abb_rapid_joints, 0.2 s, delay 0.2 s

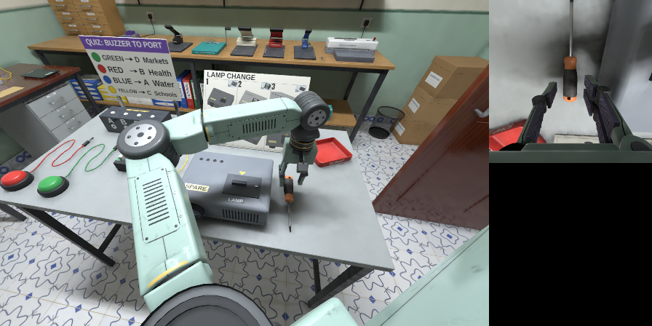R joints -6 98 82 111 80 95 107, 516 -353 71, 0 0 -100, 55 84 0, 48. Torso joints 609. Base. Head -27 45. Camera 228 -37 541, 63 -32 -71, -45 -89 0
MoveAbsJ [-5.6,98.0,82.1,111.2,79.8,94.5,106.8], vmax, fine, tool0;
g_MoveTo 47.6;
Set_torso [609.1];
Set_base [0.0,0.0,0.0];
Set_head [-26.9,44.9];

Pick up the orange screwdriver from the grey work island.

MoveAbsJ [-5.7,95.1,86.6,112.6,84.2,91.3,106.1], vmax, fine, tool0;
